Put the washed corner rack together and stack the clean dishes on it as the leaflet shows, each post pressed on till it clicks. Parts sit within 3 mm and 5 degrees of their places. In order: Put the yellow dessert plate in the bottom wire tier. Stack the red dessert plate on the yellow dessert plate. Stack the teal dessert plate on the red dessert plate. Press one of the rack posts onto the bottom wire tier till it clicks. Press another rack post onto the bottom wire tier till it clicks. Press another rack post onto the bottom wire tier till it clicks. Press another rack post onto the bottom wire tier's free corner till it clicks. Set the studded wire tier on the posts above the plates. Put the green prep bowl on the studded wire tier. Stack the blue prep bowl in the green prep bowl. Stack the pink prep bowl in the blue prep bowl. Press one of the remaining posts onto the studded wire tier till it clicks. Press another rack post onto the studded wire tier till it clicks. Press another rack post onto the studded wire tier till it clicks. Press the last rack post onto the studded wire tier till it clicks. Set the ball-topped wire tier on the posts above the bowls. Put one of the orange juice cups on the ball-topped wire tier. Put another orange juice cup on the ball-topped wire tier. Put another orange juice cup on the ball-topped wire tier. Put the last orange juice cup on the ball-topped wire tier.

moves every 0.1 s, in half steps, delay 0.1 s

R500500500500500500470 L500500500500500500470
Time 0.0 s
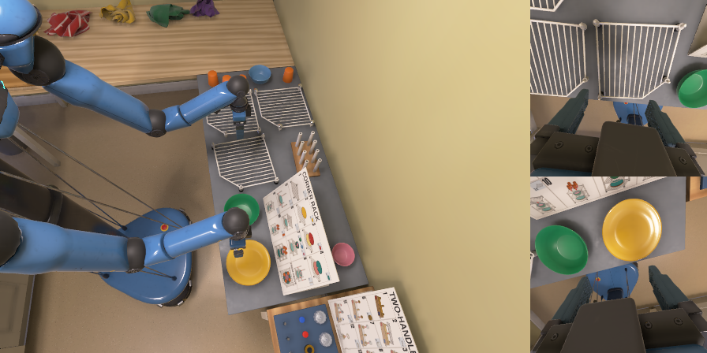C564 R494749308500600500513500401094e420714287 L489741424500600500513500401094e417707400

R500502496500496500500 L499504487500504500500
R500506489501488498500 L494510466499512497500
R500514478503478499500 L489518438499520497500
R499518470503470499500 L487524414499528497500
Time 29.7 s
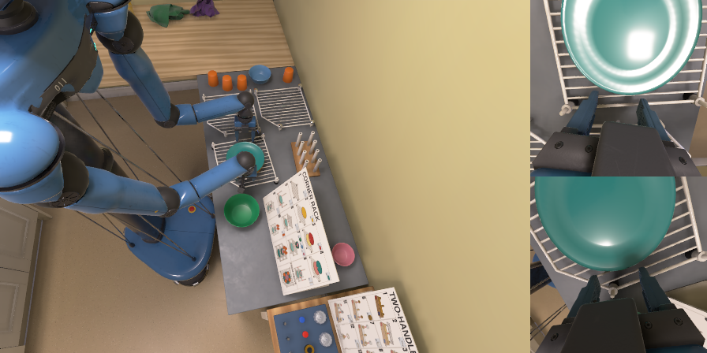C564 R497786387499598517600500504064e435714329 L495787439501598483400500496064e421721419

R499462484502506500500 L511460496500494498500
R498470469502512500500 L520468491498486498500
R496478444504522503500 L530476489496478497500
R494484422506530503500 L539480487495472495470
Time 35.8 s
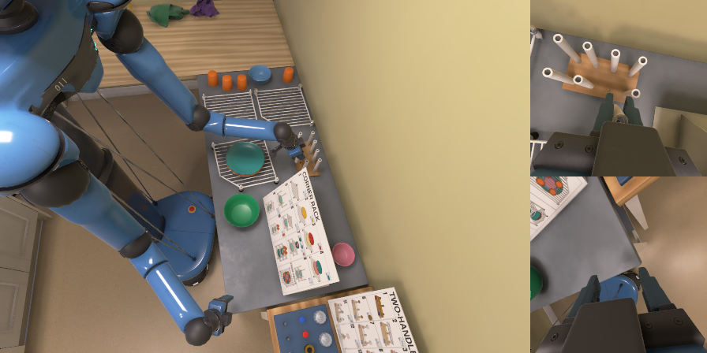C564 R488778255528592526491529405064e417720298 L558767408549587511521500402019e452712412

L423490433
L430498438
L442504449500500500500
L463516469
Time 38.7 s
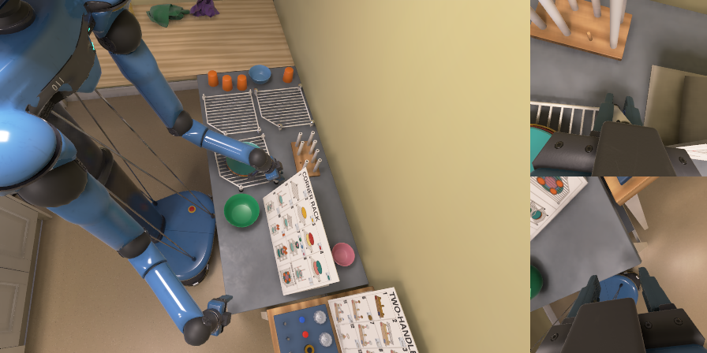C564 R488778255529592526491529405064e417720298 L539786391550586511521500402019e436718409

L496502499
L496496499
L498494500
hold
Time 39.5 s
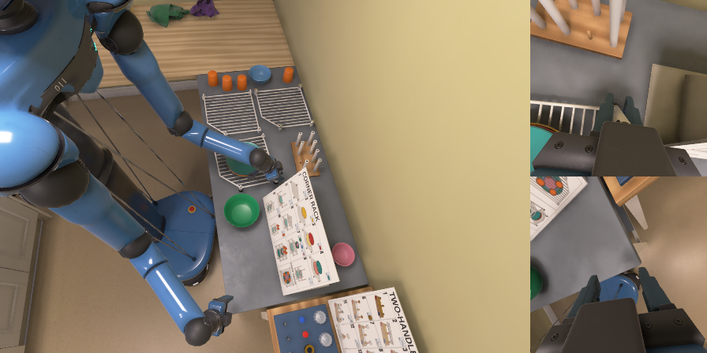C564 R488778255529592526491529405064e417720298 L538785391549587511521500402019e435718409

hold
hold
hold
L498490502
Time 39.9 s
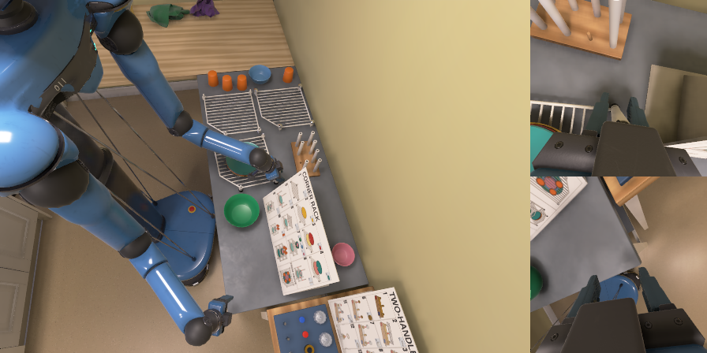C564 R488778255529592526491529405064e417720298 L538785391549586511521500402032e435718409

R500500500 L500472502
L500450502
L500430500
L500424500
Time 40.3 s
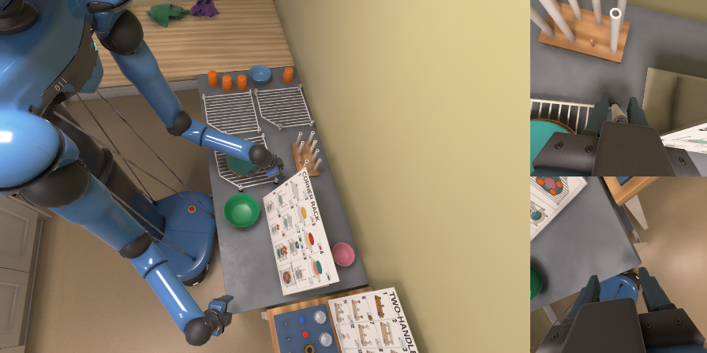C564 R488778255528592526491529405064e417720298 L538776391549587511521500402032e434718409

L502428502
L507444516500502500500
L518468534500506500500
L531486554500508500503
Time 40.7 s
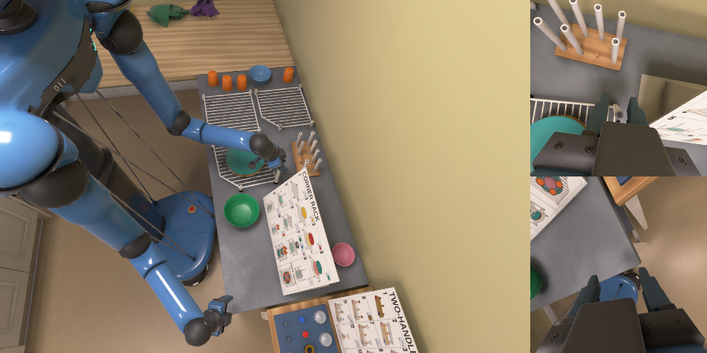C564 R488778254529592526491529405064e417720298 L539762393549587510520500402032e434718410

L539496574500510500500
L543504585500512500500
L545506587500514500500
L545506588502514500500
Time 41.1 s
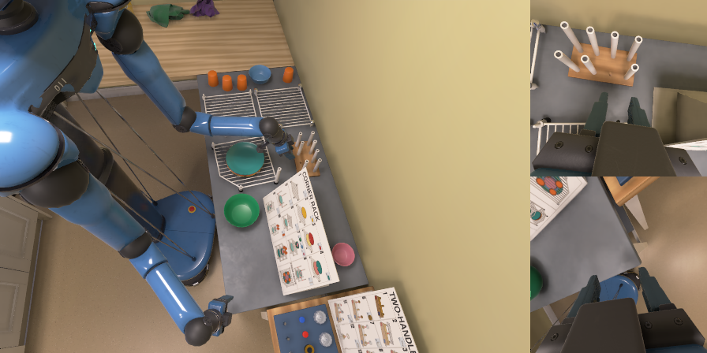C564 R488778255529592526491529405064e417720298 L548762410550587505511500401035e439717413

L545506587502512500500
L543506587500512500500
L543506587500514498500
L537506574500512498500
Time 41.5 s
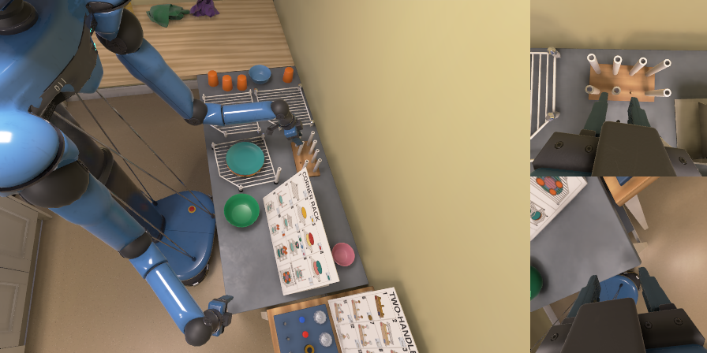C564 R488778255529592526491529405064e417720298 L559763430550587500501500400035e449714419

L526504556500508500500
L516502533
L506500513
hold
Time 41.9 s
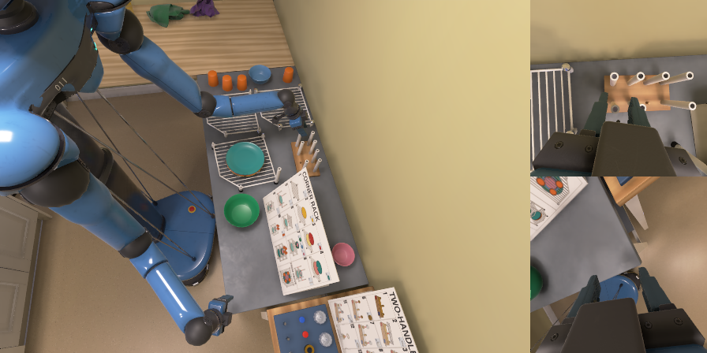C564 R488778255529592526491529405064e417720298 L564765441550587497495500400035e456710425

hold
hold
L502522500500502500500
L502546500
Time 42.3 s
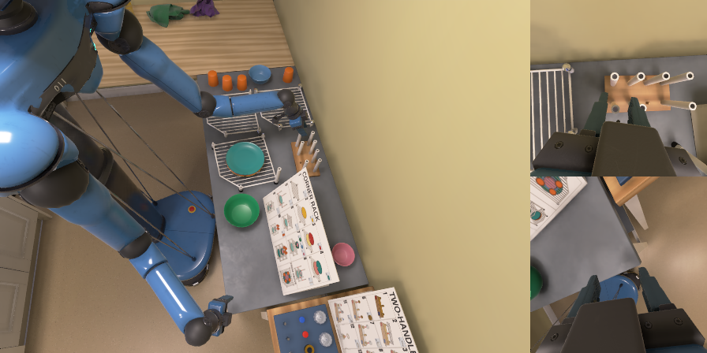C564 R488778255529592526491529405064e417720298 L564765440550586498495500400035e456710425

L502562500
L500570500
L500570500
L498562500
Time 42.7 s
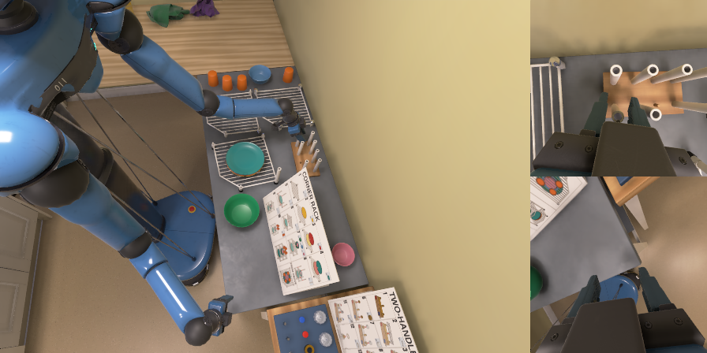C564 R488778255529592526491529405064e417720298 L564780441550587497495500400035e459708426

L498546500
L498532500
L500516500
hold
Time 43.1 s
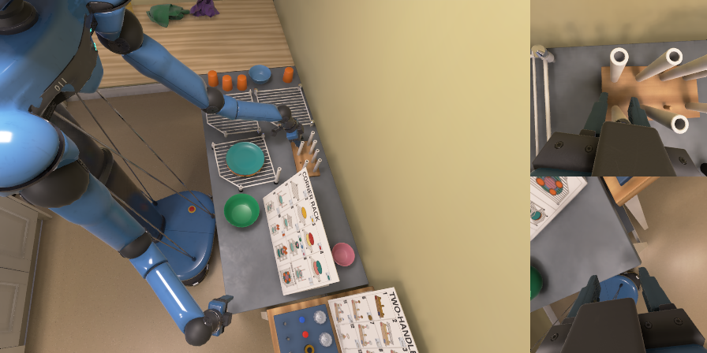C564 R488778255529592526491529405064e417720298 L564789441550587497495500400035e464705427

hold
L498498500500500500465
hold
L500500500
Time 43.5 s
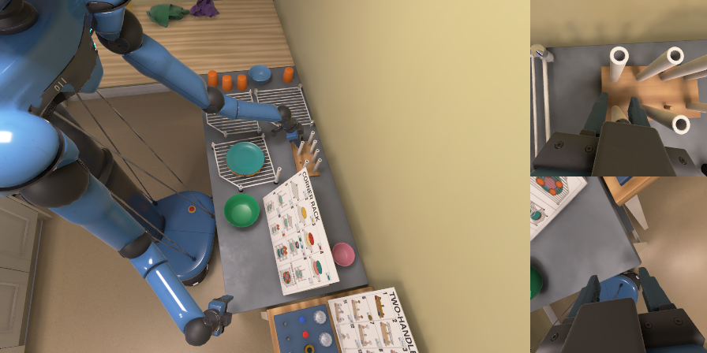C564 R488778255529592526491529405064e417720298 L564789440550587497495500400035e464705427

hold
hold
hold
L500496500
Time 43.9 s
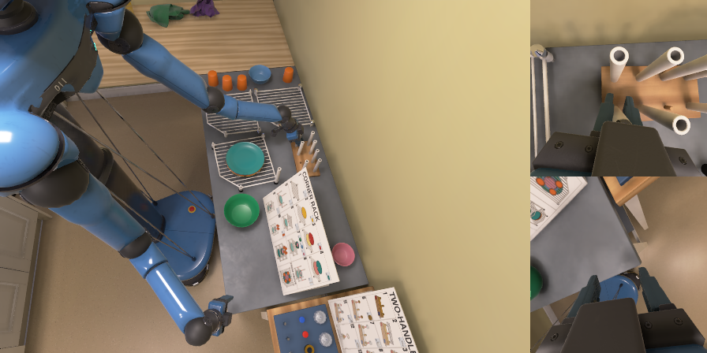C564 R488778255529592526491529405064e417720298 L564789440550587497495500400018e464705427

L500482500
L498464500
L498452500
L496446501
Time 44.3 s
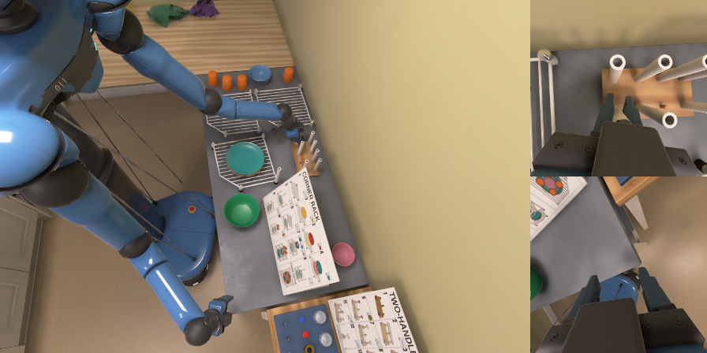C564 R488778255528592526491529405064e417720298 L564784440550587497495500400018e462706426

L483456503
L464470508
L441474514
L421474518
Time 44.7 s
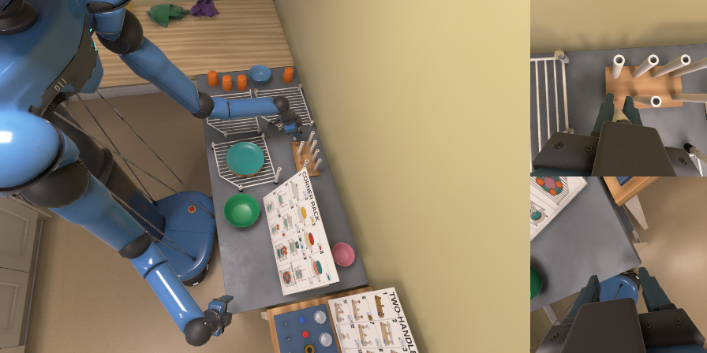C564 R488778255528592526491529405064e417720298 L559775442550587497495500400018e454711425

L411478520
L407482522
L405490519
L409498520
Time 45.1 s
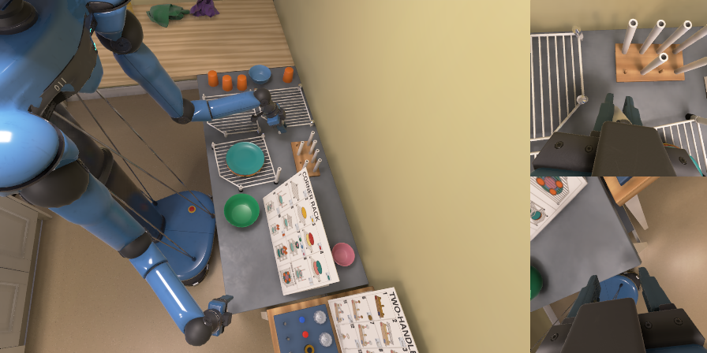C564 R488778255529592526491529405064e417720298 L538770446550586497495500400018e435718423

L421502518
L436506515
L462516509
L483524503
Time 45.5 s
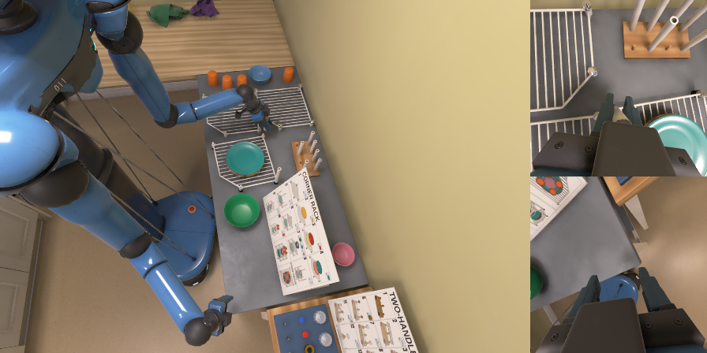C564 R488778255529592526491529405064e417720298 L522771449550586497495500400018e421721419

L496518501
hold
L500500500500498500500
hold
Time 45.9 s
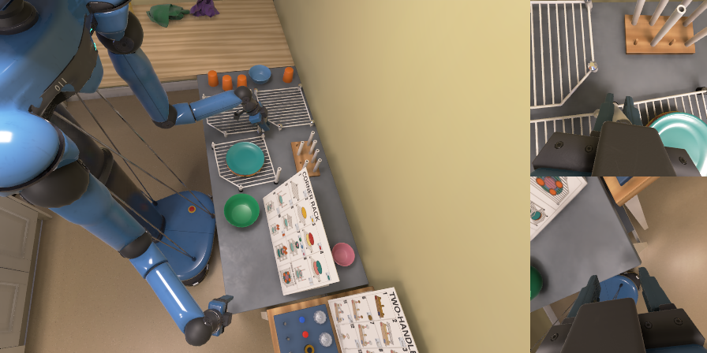C564 R488778255529592526491529405064e417720298 L521774450550587497495500400018e419721419

hold
L500514500
L502530500
L502532500
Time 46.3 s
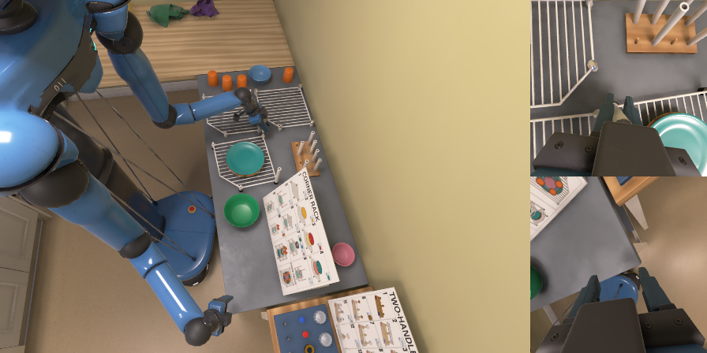C564 R488778255529592526491529405064e417720298 L521776450550587498496500400018e419721419

L502526500
L500522500
L498522500
L498522500
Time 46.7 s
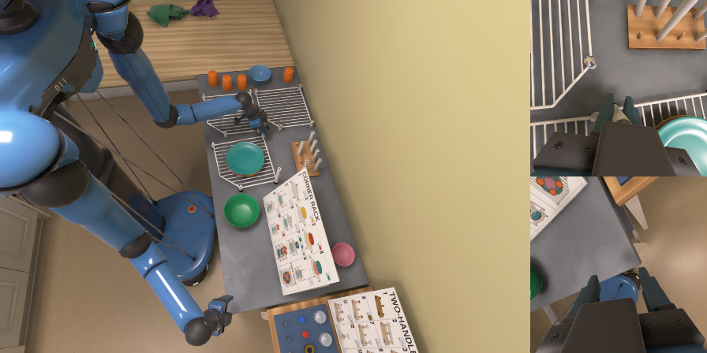C564 R488778255529592526491529405064e417720298 L522782450550587498496500400018e420721419

L500522500
L500524500
L498532500
hold
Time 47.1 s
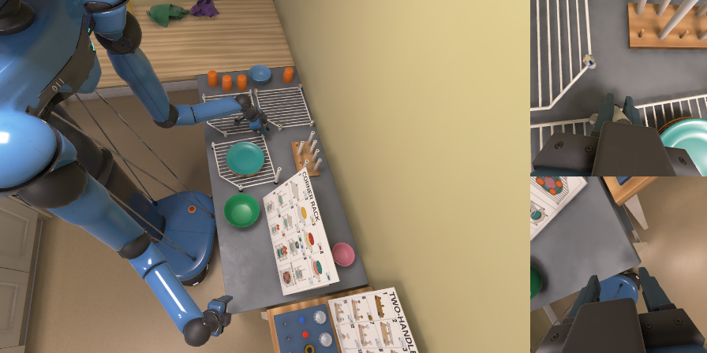C564 R488778254529592526491529405064e417720298 L522784450551586498496500400018e420721419

L498526498
L498524498
hold
L498520500
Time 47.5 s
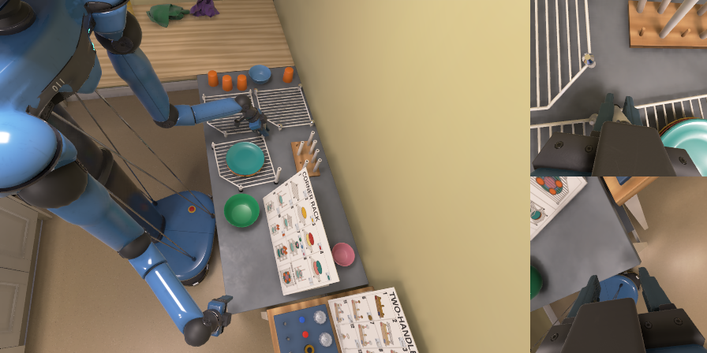C564 R488778254529592526491529405064e417720298 L522786450551586498496500400018e420721419

L498508498
L498496498
L498494498
hold
hold
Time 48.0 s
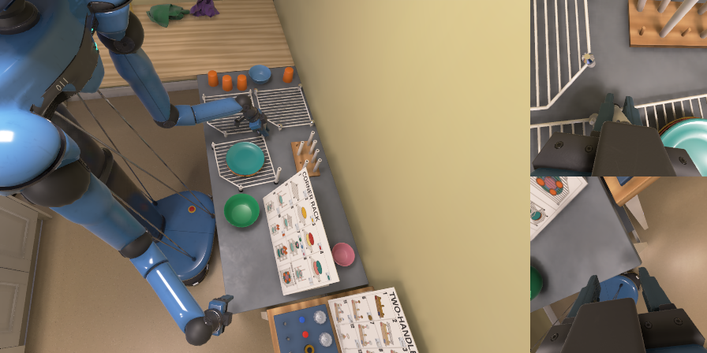C564 R488778255528592526491529405064e417720298 L522786450550586498496500400018e420721419

L498494500500500500514
hold
L500496500500500502500
hold
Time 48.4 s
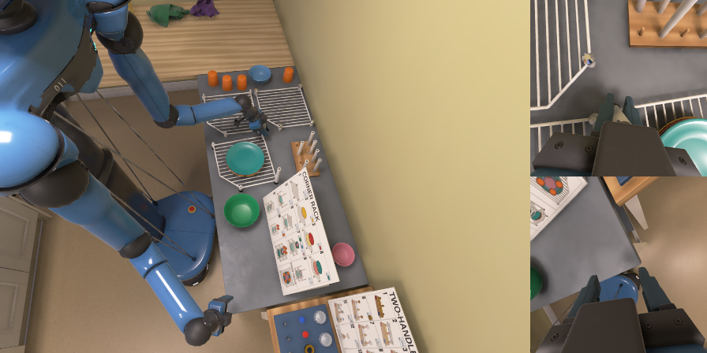C564 R488778255529592526491529405064e417720298 L522785450551586498496500400018e420721419

L498500500
hold
L498498500
L500480500
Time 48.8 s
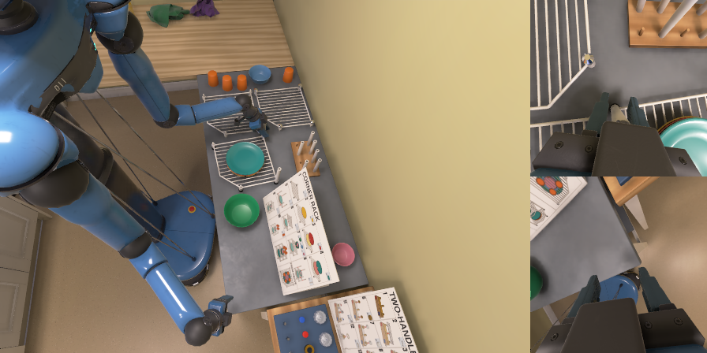C564 R488778255529592526491529405064e417720298 L522785450550586498495500400032e420721419

L500460500
L500440500
L500426500
L500426498
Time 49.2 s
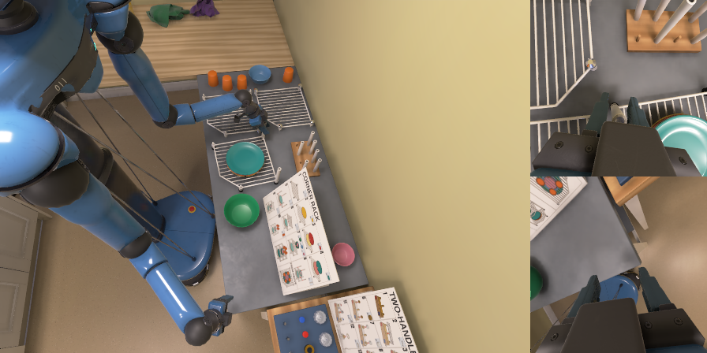C564 R488778255529592526491529405064e417720298 L522776450550586498495500400032e419721419

L505434495
L519456483
L534476468500500500503
L552490450
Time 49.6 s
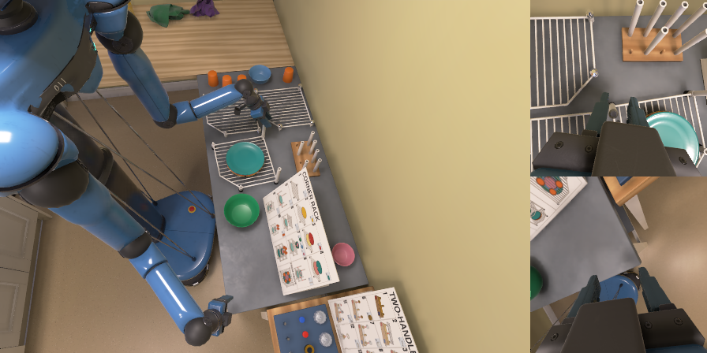C564 R488778255529592526491529405064e417720298 L523762448550587498496500400032e421721419

L564500437
L571502432
L572504430
L571504432
